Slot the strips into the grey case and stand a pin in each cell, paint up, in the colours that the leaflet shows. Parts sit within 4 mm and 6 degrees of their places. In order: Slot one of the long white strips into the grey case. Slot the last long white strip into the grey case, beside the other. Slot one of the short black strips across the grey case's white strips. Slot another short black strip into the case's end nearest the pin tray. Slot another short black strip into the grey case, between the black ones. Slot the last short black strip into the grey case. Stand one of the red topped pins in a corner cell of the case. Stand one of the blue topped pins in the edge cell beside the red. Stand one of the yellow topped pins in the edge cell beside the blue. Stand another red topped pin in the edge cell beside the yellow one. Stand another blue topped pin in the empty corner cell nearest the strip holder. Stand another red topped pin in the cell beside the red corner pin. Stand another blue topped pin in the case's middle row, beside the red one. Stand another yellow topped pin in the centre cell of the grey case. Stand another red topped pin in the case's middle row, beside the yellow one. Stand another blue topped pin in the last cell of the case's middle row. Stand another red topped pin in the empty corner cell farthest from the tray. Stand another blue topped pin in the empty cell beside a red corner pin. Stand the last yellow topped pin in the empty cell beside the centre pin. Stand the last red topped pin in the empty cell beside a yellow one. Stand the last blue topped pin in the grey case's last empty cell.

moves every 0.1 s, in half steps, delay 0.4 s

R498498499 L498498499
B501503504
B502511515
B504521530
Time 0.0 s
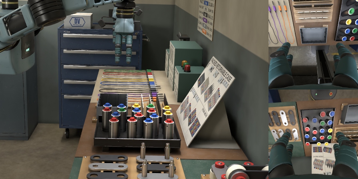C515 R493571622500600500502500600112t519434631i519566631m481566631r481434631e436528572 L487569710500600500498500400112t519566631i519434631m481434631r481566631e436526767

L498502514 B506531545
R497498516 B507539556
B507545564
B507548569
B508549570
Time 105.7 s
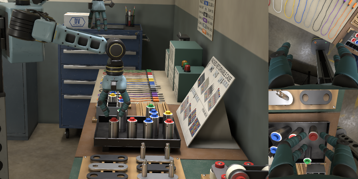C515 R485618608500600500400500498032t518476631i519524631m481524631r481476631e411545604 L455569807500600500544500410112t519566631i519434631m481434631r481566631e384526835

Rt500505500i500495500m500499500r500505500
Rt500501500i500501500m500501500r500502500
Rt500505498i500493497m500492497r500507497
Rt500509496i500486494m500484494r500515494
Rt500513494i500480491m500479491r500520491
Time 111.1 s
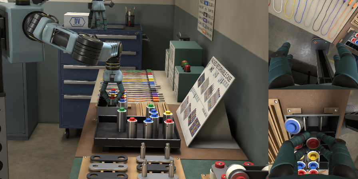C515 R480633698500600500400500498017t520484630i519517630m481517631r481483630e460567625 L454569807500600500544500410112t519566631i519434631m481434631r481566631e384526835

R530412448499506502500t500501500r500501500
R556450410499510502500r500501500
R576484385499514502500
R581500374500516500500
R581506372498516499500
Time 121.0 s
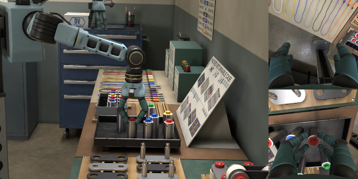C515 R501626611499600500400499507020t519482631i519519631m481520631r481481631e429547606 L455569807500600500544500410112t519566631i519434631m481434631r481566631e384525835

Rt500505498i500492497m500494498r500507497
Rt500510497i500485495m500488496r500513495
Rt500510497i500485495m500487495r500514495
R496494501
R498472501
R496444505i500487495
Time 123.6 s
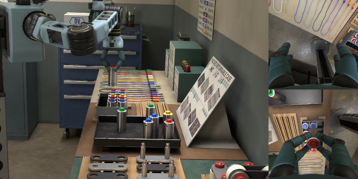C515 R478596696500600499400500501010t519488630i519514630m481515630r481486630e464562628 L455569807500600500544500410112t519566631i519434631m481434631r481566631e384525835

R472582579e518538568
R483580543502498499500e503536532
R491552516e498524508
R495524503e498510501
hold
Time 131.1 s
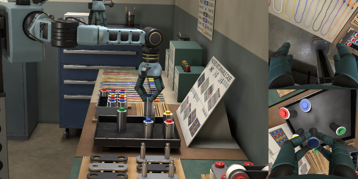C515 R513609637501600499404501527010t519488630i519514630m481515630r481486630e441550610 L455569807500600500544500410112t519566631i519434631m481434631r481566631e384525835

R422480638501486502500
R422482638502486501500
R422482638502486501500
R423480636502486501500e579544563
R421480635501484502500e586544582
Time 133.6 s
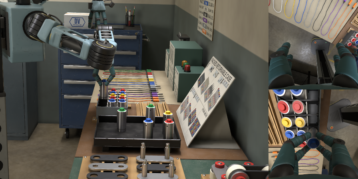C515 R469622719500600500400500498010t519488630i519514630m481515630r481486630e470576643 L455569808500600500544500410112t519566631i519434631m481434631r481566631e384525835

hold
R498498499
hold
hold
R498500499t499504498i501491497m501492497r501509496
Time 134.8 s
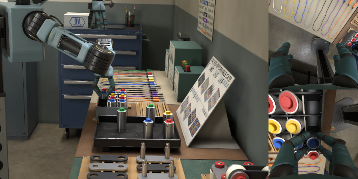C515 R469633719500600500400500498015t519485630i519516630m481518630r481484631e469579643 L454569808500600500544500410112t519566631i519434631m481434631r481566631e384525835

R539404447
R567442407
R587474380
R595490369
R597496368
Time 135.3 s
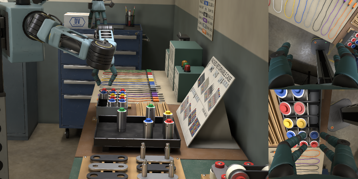C515 R472614716500600500400500498032t519476631i519524631m481525631r481475631e470572640 L454569808500600500544500410112t519566631i519434631m481434631r481566631e384525835

R597498370
R597500370
R597500370
R597502370
R595502369
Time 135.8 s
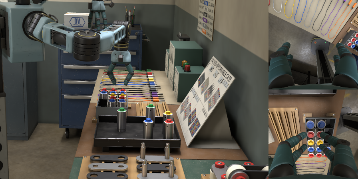C515 R492611688499600501400499498032t519476631i519524631m481524631r481475631e457562621 L455569807500600500544500410112t519566631i519434631m481434631r481566631e384525835

R595502369
R595504369
R596508372
R591516377
R576526397
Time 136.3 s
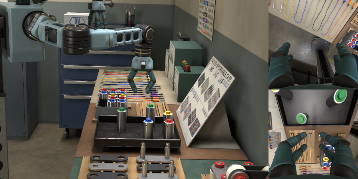C515 R514612660499600501400499498032t519476631i519524631m481524631r481475631e451558616 L455569807500600500544500410112t519566631i519434631m481434631r481566631e384525835

R556534423
R531526457
hold
hold
R498500501
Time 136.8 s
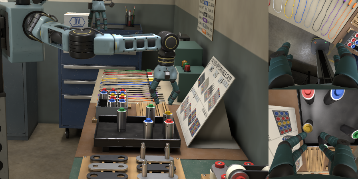C515 R533616635499600502400499498032t519476631i519524631m481524631r481475631e457562621 L455569807500600500544500410112t519566631i519434631m481434631r481566631e384525835

hold
R498504499t500505500i500496500m500495500r500504500
R498524501e501502502
R498546501t500505500m500495500r500504500e503506505
R498550501t500505500i500496500m500495500r500504500e503508505
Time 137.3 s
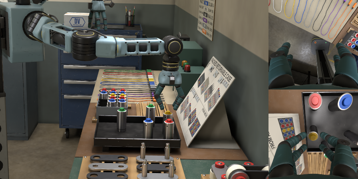C515 R534618632500600500400500498032t519476631i519524631m481524631r481475631e458563622 L455569807500600500544500410112t519566631i519434631m481434631r481566631e384525835

R498538501t500505500m500495500r500504501
R496520499t500505500i500496501m500495500r500504501
Rt500501500i500496501m500500499r500505500
Rt500499500i500496501m500501500r500506500
R498500501t500501500i500499500m500499500r500502500
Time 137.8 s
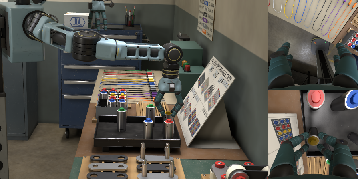C515 R535626632499600500400499498019t519484631i519519631m481517631r481481631e459564623 L455569807500600500544500410112t519566631i519434631m481434631r481566631e384525835

Rt500507498i500493497m500490497r500508497
Rt500512496i500486494m500483494r500515494
Rt499514494i500480491m500479491r500520491
R498494501r500519491
R496474501t499511495i500482492
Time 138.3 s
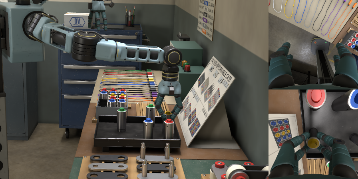C515 R535627632500600500400500498014t519486631i519516631m481516631r481484632e459564623 L455569807500600500544500410112t519566631i519434631m481434631r481566631e384525835

R494446505i500483492
R485406514
R470380531
R449374554
R432388576
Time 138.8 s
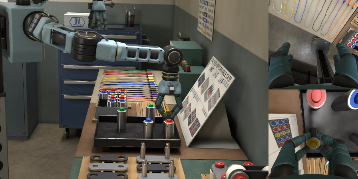C515 R535624632499600500400499498010t519488630i519514631m481514631r481486631e458563622 L455569807499600500544500410112t519566631i519434631m481434631r481566631e384525835

R418414595
R409440605
R401462611
R398478614
R397486616
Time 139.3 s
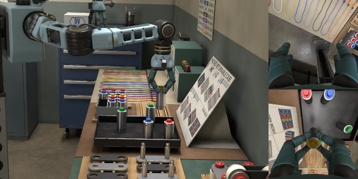C515 R524601644501600499400501498010t519488630i519514630m481514631r481487631e453557617 L455569807500600500544500410112t519566631i519434631m481434631r481566631e384525835

R397488616
R397490616
R397492616
R397494618
R397494618e557522548
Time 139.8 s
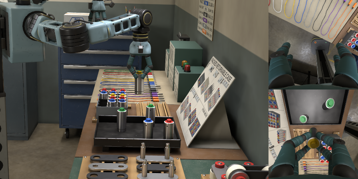C515 R503597669501600499400501498010t519488630i519514630m481514631r481487631e450555615 L455569807500600500544500410112t519566631i519434631m481434631r481566631e384525835

R397502616e563528562
R401514611e565532576
R417546592
R435576571
R461588541
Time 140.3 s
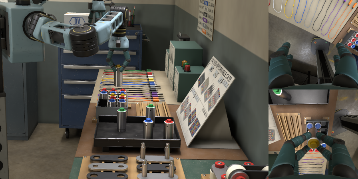C515 R482597695501600499400501498010t519488630i519514630m481514631r481487631e460560624 L455569807500600500544500410112t519566631i519434631m481434631r481566631e384526835

R480580519
R491552503
hold
hold
hold
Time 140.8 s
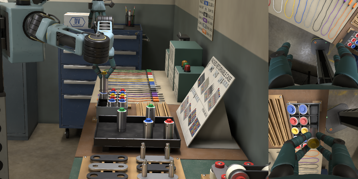C515 R470612709500600499400500498010t519488630i519514630m481514631r481487631e467568633 L455569808500600500544500410112t519566631i519434631m481434631r481566631e384525835

hold
R498506501
R497516503
R498528501
R498536501
R496554499
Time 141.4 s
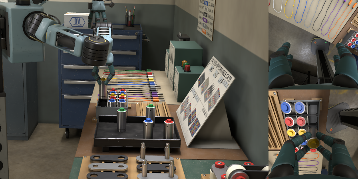C515 R470615709500600500400500498010t519488630i519514630m481514631r481487631e466569633 L455569808500600500544500410112t519566631i519434631m481434631r481566631e384526835

R498566499
R499560498
R498542499
R496520499
hold
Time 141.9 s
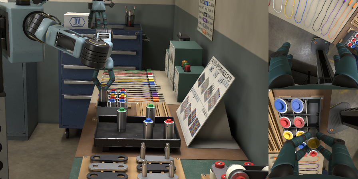C515 R470625709500600500400500498010t519488630i519514630m481514631r481487631e465573633 L455569808500600500544500410112t519566631i519434631m481434631r481566631e384526835

R496498499
hold
R498496499
R498500499t499508497i500487495m500485494r500513495
Rt500503499i500495498m500495498r500505498
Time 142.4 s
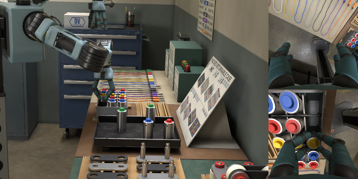C515 R470633709500600500400500498010t519488630i519514630m481514631r481487631e464575633 L455569807500600500544500410112t519566631i519434631m481434631r481566631e384525835

Rt500499500i500501500m500501500r500499500
R498502501t500497500i500503500m500503500r500497500
R498498501t500495500i500505500m500505500r500495500
R498476499t499489500i500510500m500510500r500490500
R501448498t499489500i500511500m500509500r500490500
R502406494t499493500i500505500m500505500r500494500
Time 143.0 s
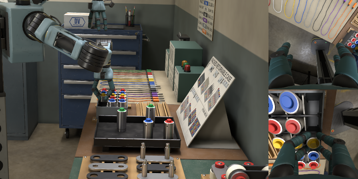C515 R469633709500600500400500498013t520487631i519515631m481515631r481485631e464575633 L454569807500600500544500410112t519566631i519434631m481434631r481566631e384526835

R506384485t500499500i500501500m500501500r500499500
R529402452t500501500i500498500
R552440415
R571476385
R580496371
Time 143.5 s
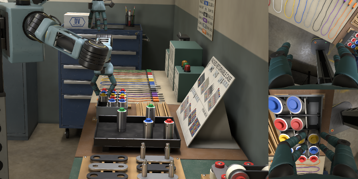C515 R470622708500600500400500498035t519474631i519526631m481525631r481475631e465570632 L455569808500600500544500410112t519566631i519434631m481434631r481566631e384526835

R583504366
R583506368
R583506368
R583506368
R583508368
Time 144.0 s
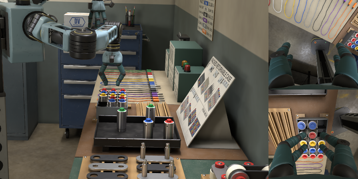C515 R483613688499600501400499498032t519476631i519524631m481525631r481476631e451558616 L455569807500600500544500410112t519566631i519434631m481434631r481566631e384526835

R583508368
R583508368
R583508368
R584508370
R582508370
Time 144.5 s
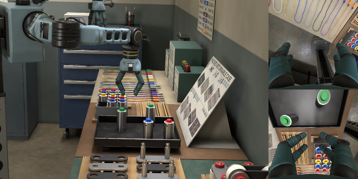C515 R502614659499600501400499498032t519476631i519524631m481525631r481476631e442551611 L455569807500600500544500410112t519566631i519434631m481434631r481566631e384526835

R582508370
R581508374
R570508391e561536547
R551508417
R531504453
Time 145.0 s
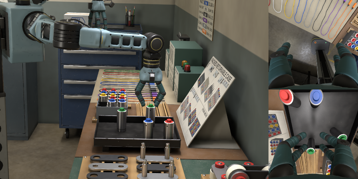C515 R521616629499600501400499498032t519476631i519524631m481525631r481476631e447555613 L455569807500600500544500410112t519566631i519434631m481434631r481566631e384526835

R512500481
hold
hold
hold
hold
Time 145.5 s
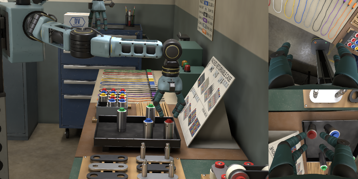C515 R533618609499600502400499498032t519476631i519524631m481525631r481476631e458561622 L455569807500600500544500410112t519566631i519434631m481434631r481566631e384525835

hold
hold
R497498503
hold
hold
hold
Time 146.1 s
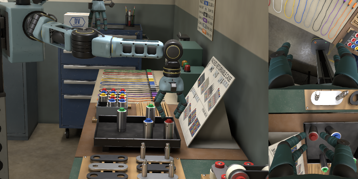C515 R534618609500600500400500498032t519476631i519524631m481525631r481476631e458561622 L455569807500600500544500410112t519566631i519434631m481434631r481566631e384525835

R496524501t500504500i500496500m500495500r500505500
R496548501
R496552501t500504500i500496500m500495500r500505500
R498538501t500504500i500496500m500495500r500505500
R498520501t500504500i500496500m500495500r500505500
Rt500504500i500496500m500495500r500505500
Rt500504500i500496500m500498500r500505500
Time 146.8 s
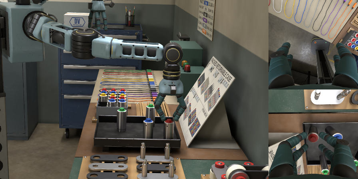C515 R533623609499600500400499498026t519479631i519521631m481521631r481480631e458563622 L455569807500600500544500410112t519566631i519434631m481434631r481566631e384525835

Rt499500500i500499500r500502500
Rt500505498i500492497m500491497r500508497
Rt500509496i500485494m500484493r500516493
Rt500512495i500481492m500481491r500519491
R496492501i500483493
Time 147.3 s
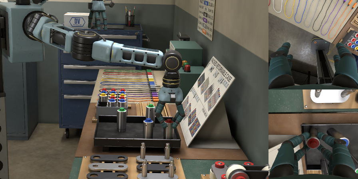C515 R534627609500600500400500498017t519484631i519516631m481516631r481485631e459563623 L455569807500600500544500410112t519566631i519434631m481434631r481566631e384525835

R495470503m500483493
R494440507
R481404523m500484493
R464376546
R441380574
R426400597
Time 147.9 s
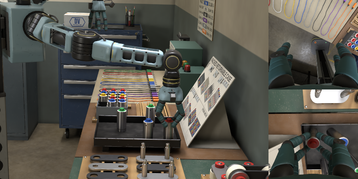C515 R534624609499600500400499498012t519486630i519514630m481513630r481487630e458562622 L455569807499600500544500410112t519566631i519434631m481434631r481566631e384525835

R412432614
R408454623
R405472626
R404480628
R401484629
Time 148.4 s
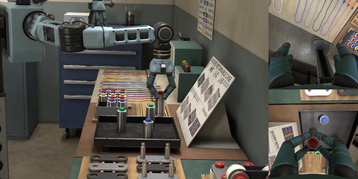C515 R522602625501600499400501498012t519486630i519514630m481513630r481487630e446553613 L455569807500600500544500410112t519566631i519434631m481434631r481566631e384525835

R401486631
R401486631
R403486630
R403488630
R403490630
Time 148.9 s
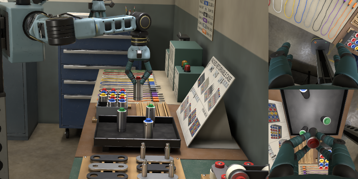C515 R502598653501600499400501498012t519486630i519514630m481513630r481487630e439549609 L455569807499600500544500410112t519566631i519434631m481434631r481566631e384525835

R403498630
R407508625e585546558
R418540607e573546557
R435570585e555544547
R458588552e530536532
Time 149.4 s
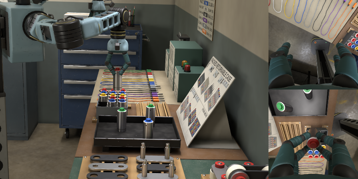C515 R482597682501600499400501498012t519486630i519514630m481513630r481487630e448554614 L455569807500600500544500410112t519566631i519434631m481434631r481566631e384525835

R478584525
R490556507
R496524501
hold
hold
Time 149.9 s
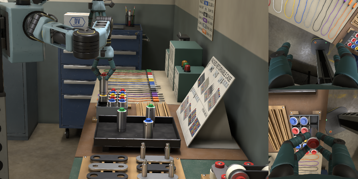C515 R470612698500600499400500498012t519486630i519514630m481513630r481487630e459563623 L455569808500600500544500410112t519566631i519434631m481434631r481566631e384525835

hold
R498506501
R498518499
R498530499t499509497
R498538499
R496554501
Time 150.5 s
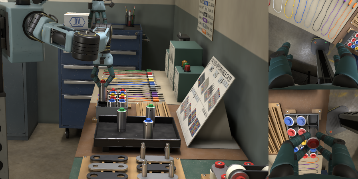C515 R470615698500600500400500498012t519486630i519514630m481513630r481487630e459564623 L455569807500600500544500410112t519566631i519434631m481434631r481566631e384525835

R496566501
R496560499
R496542499
R496520501
hold
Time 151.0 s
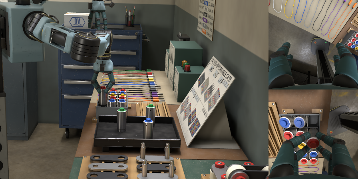C515 R470625698500600500400500498012t519486630i519514630m481513630r481487630e458567623 L455569807500600500544500410112t519566631i519434631m481434631r481566631e384525835

hold
hold
hold
R500502500t500504499i500491497m500492497r500509497
Rt500499500i500499500m500499500r500499500
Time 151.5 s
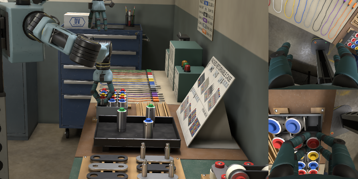C515 R469633698500600500400500498012t519486630i519514630m481513630r481487630e458568623 L455569807500600500544500410112t519566631i519434631m481434631r481566631e384525835

Rt500498500i500502500m500502500r500498500
R498498499t500496500i500504500m500504500r500496500
R498480499t500492500i500508500m500509500r500491500
R500452500t499490501i500509500m500510500r500490500
R501412496t499494501i500506500r500493500
R505388485i500502500m500503500r500498500
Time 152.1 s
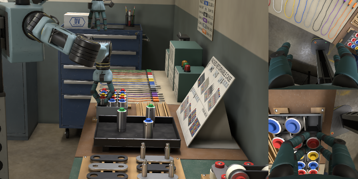C515 R469633698500600500400500498016t519484630i519517630m481515631r481484631e458568623 L454569807500600500544500410112t519566631i519434631m481434631r481566631e384525835

R521402450
R542434412t500501500
R557470383
R565492371
R567504365
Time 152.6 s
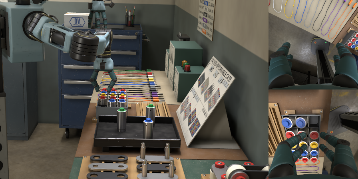C515 R471616695501600500400501498033t518475631i519524631m481525631r481476631e456562620 L454569808500600500544500410112t519566631i519434631m481434631r481566631e384525835

R567508365
R567508365e445474480
R567508365e464484489
R566508367
R566510367
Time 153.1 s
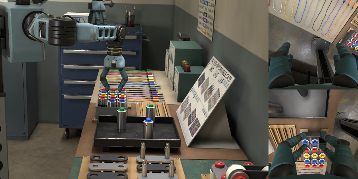C515 R485613668499600501400499498032t518476631i519524631m481525631r481476631e438548609 L455569807500600500544500410112t519566631i519434631m481434631r481566631e384525835

R566510367
R567510365
R566508367
R565508371
R555508391
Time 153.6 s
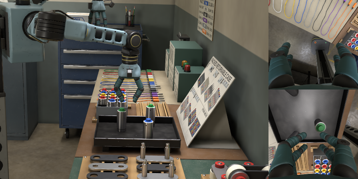C515 R500616638499600501400499498032t518476631i519524631m481525631r481476631e432545607 L455569807500600500544500410112t519566631i519434631m481434631r481566631e384525835

R542506414
R525504451
R511502478
R501500496
hold
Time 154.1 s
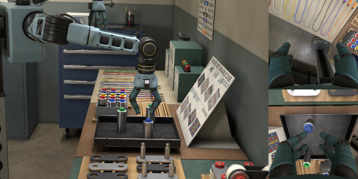C515 R514617612499600501400499498032t518476631i519524631m481525631r481476631e438549609 L455569807500600500544500410112t519566631i519434631m481434631r481566631e384526835

hold
R498524501t500505500i500496500m500496500r500505500
R499548502
R498554501t500505500i500496500m500496500r500505500
R498540501t500505500i500496500m500496500r500505500
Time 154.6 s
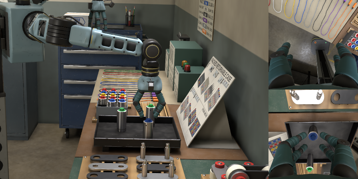C515 R515618609500600500400500498032t518476631i519524631m481525631r481476631e440550610 L455569807500600500544500410112t519566631i519434631m481434631r481566631e384526835

Rt500505500i500496500m500496500r500505500
R498506501t500505500i500496500m500496500r500505500
R498500501t500499500i500496500m500496500r500505500
Ri500501501m500499501r500499500
Rt500506498i500494498m500494498r500507497
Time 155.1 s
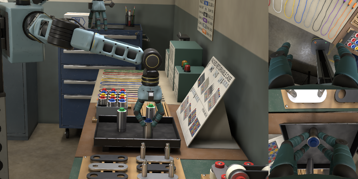C515 R515627609499600500400499498018t518484631i519518631m481519631r481483631e441552610 L455569807500600500544500410112t519566631i519434631m481434631r481566631e384526835

Rt500511497i500489496m500489496r500513495
Rt500511496i500487495m500488495r500514495
R496494501
R496472501
R494446505
R487408521t499508497i500486494m500486494r500513494
